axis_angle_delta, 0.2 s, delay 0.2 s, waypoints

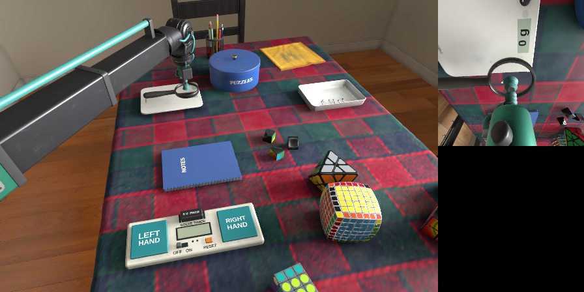R 778 -537 829, 0 0 -100, 21 -98 0, 0. Camera -63 -513 1336, 72 -11 -68, -18 -98 -3

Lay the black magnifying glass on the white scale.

position: 3.8 0.7 -1.6; rotation: 0.01 -0.49 -0.87 1.1
